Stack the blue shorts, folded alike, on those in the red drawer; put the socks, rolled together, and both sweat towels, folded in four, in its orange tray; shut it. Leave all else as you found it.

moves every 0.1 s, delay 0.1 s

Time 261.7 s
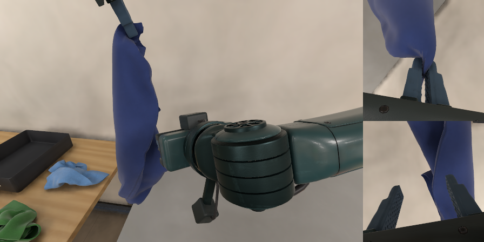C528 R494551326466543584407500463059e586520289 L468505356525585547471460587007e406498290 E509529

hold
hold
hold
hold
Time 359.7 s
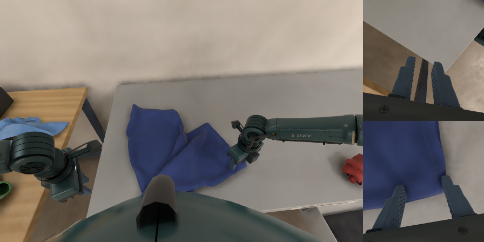C548 R551655329501600500586500551050e605561295 L427625295499600509544508411024e367547255 E494549

hold
hold
R500502500
R500506500
R500507500
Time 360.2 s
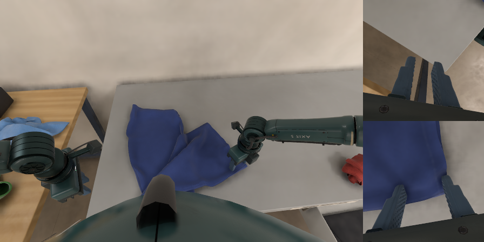C548 R551655329500600500586500551050e604561295 L427625295499600509544508411024e367547255 E494549

R500505500501500501500
R500504500
hold
hold
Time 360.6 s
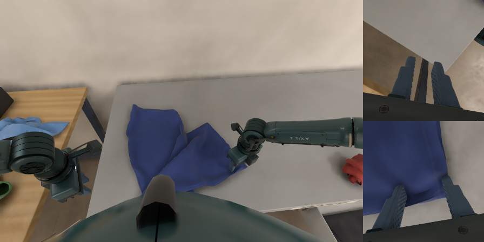C548 R551657329500600501586500551050e604562295 L427625295499600509544508411024e367547255 E494549

hold
hold
R501503499
L500500501
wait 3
R501503499499500500490
R501503499499500500490
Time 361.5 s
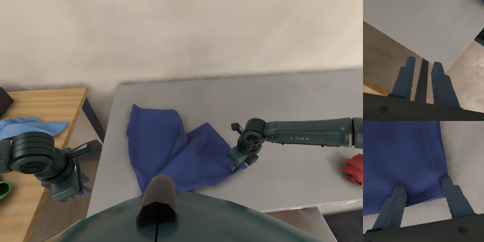C548 R551657329500600500586500551044e604562295 L427625295499600509544508411024e367547255 E494549

R500503499500500500490
R500503499500500500490
R500503499499500500490
hold
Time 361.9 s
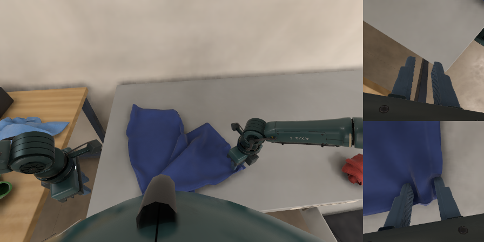C548 R551657329500600500586500550024e604562295 L427625295499600509544508411024e367547255 E494549

R500504499500500500500
hold
R500503498
hold
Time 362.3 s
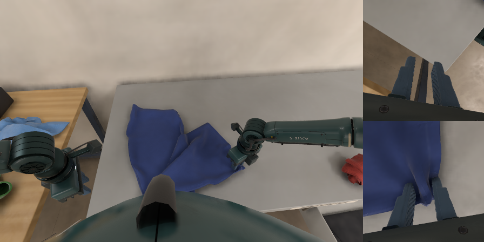C548 R551657329500600501586499550024e604562295 L427625295499600509544508411024e367547255 E494549

R500503499
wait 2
R500503499499500500490
R500503499499500500490
R500503499500500500490
R500504499500500500492
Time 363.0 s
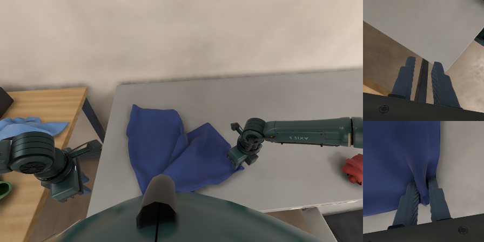C548 R551657329500600501586499550014e604562295 L427625295499600509544508411024e367547255 E494549

R500503498499500500493
R501503498499500500495
hold
R502504499
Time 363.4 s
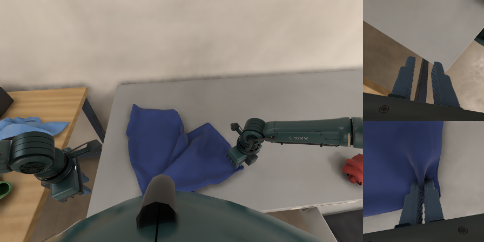C548 R550657329500600500586500551004e604562295 L427625295499600509544508411024e367547255 E494549

hold
hold
hold
R502503499
hold
hold
R502504499
hold
hold
hold
hold
R502503499
hold
hold
R502504499
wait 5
R502503499
hold
hold
R502504499
hold
hold
hold
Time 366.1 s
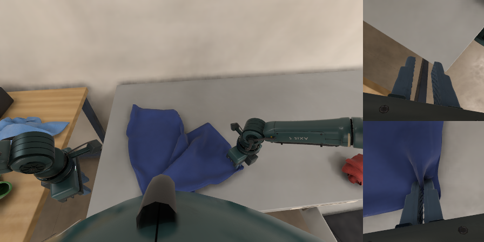C548 R550657329500600500586500551004e604562295 L427625295499600509544508411024e367547255 E494549

hold
hold
R502503499
hold
R502504499
hold
hold
hold
hold
R502503499
hold
R502504499
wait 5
R502503499
hold
R502504499
hold
hold
hold
R498490500501500500500
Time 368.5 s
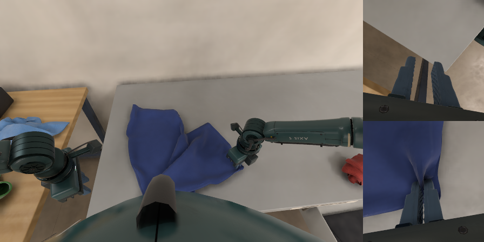C548 R550657329500600500586500551004e604562295 L427625295499600509544508411024e367547255 E494549

R495477502502500501500
R491470504
R489470503502501501500
R488471505503501502500
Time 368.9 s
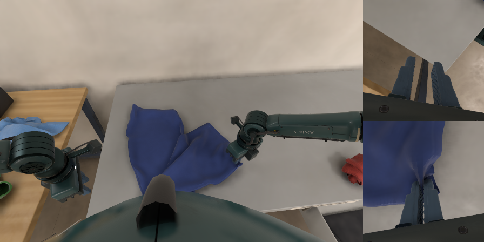C548 R547645330498600503587500550004e606558295 L427625295499600509544508411024e367547255 E494549

R487473506503500502500
R485473507503500502500
R483473507504500502500
R481473508504500502500
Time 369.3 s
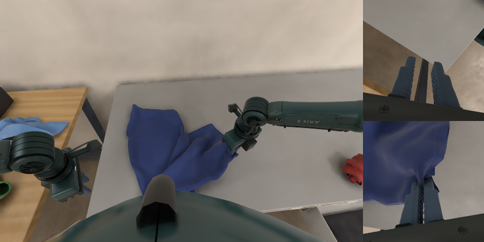C548 R540633333495600509587500550004e606554296 L427625295499600509544508411024e367547255 E494549

R479473510504500503500
R478475510504500503500
R477476511505500503500
R477480511504500502500
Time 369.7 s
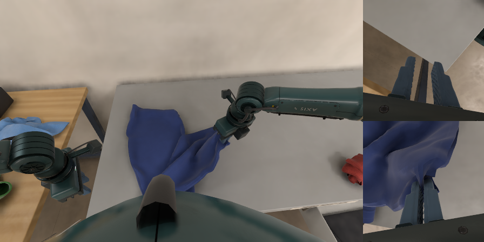C548 R530621337491598515587500550004e602551300 L427625295499600509544508411024e367547255 E494549

R476482513504500502500
R476486513505500503500
R475489513505500503500
R474492513505499503500
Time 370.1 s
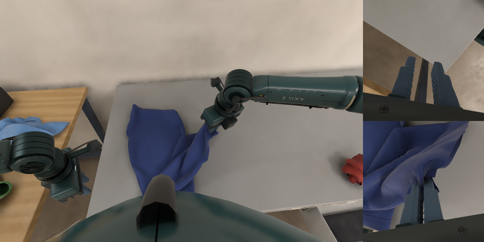C548 R520615343487597522587500550004e596550305 L427625295499600509544508411024e367547255 E494549

R474494514506499504500e483497511
R473495515506500504500e481499511
R472495516506500504500
R470496516506499504500
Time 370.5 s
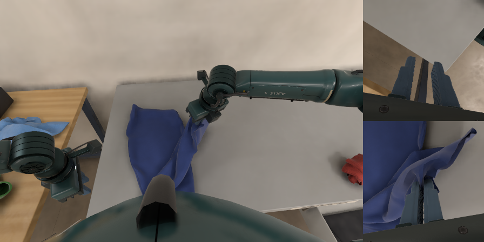C548 R507613349482594530586500551004e588550310 L427625295499600509544508411024e367547255 E494549

R470497517506499504500
R471497517507500504500
R472497517507500503500
R472498517506499503500
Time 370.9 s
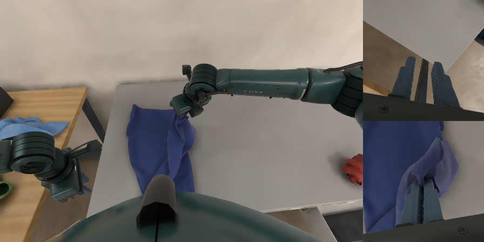C548 R494611357477589539586500551004e578552313 L427625295499600509544508411024e367547255 E494549

R473499518506499504500
R475502518506499504500
R476505518506499504500
R476509518507499504500
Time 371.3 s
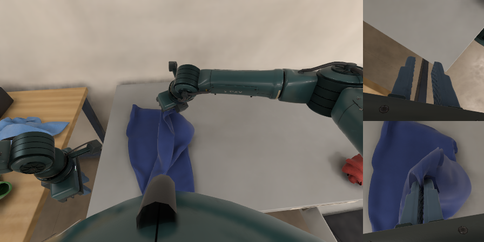C548 R483612365471584546585500553004e568555315 L427625295499600509544508411024e367547255 E494549

R476513519507499504500
R477516519506499504500
R479517518506499504500
R480518517507499505500
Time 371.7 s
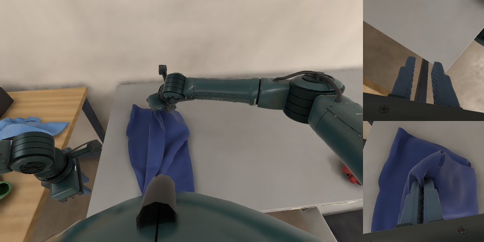C548 R472619373466578553584500554004e558560315 L427625295499600509544508411024e367547255 E494549

R481517517507499505500
R481517517507499504500
R481518516506499504500
R482520516506499504500
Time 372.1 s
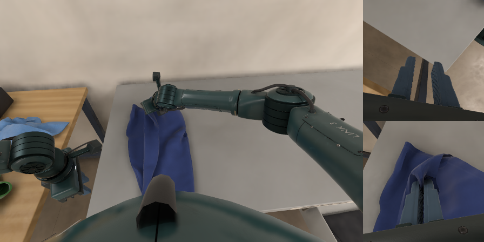C548 R464627381460570559583500555004e548567313 L427625295499600509544508411024e367547255 E494549

R484521516507499504500
R484523515507500505500
R486522514506500504500
R492513508504500502500
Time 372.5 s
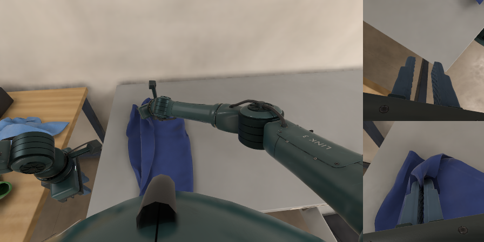C548 R457637388456562565583500556004e534574307 L427625295499600509544508411024e367547255 E494549

R498504503
hold
hold
hold
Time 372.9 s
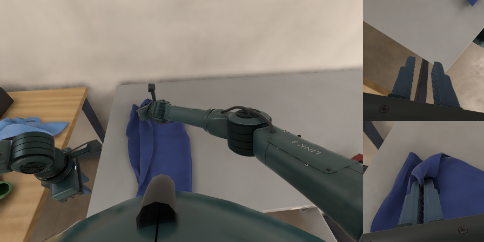C548 R456638388456560566583500556004e532574306 L427625295499600509544508411024e367547255 E494549

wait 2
B500504500
B500511500
B500519500
B500525500
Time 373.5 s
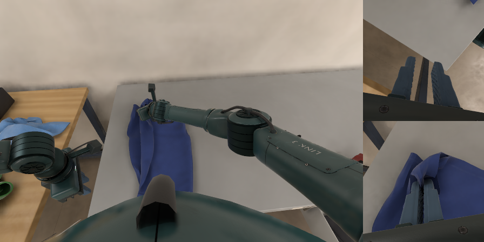C548 R456638388455560566583500556004e530574306 L427625295499600509544508411024e365547255 E494549

B500528500
B500526500
B500520500
B500512500
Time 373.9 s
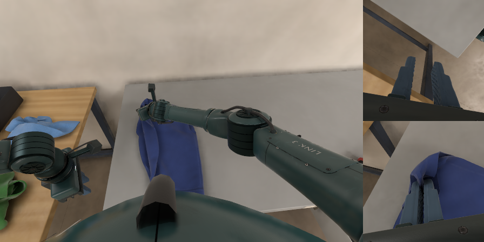C548 R456638388456560566583500556004e531574306 L427625295499600509544508411024e366547255 E494549

hold
hold
hold
hold
